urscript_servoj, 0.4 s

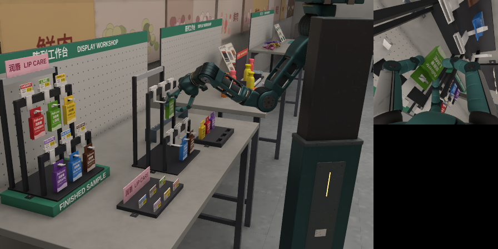R joints -94 28 95 -60 -90 -91, 188 541 253, 31 52 -79, -95 11 -30, 48, tips 0 -36 152, 21 12 149, -31 18 152. Torso joints 803. Base. Camera -1390 771 700, 93 -17 -32, -17 -98 3
servoj([-1.6415, 0.4848, 1.6610, -1.0510, -1.5710, -1.5892])
rq_move(173)
set_thumb([0.000, -0.036, 0.152])
set_index([0.021, 0.012, 0.149])
set_middle([-0.031, 0.018, 0.152])
set_torso([0.803])
set_base([0.000, 0.000, 0.0000])

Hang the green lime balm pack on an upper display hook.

servoj([-1.6329, 0.4907, 1.6271, -1.0475, -1.5496, -1.5674])
rq_move(198)
set_thumb([0.000, -0.027, 0.150])
set_middle([-0.021, 0.010, 0.148])
set_base([0.000, 0.000, -0.0005])
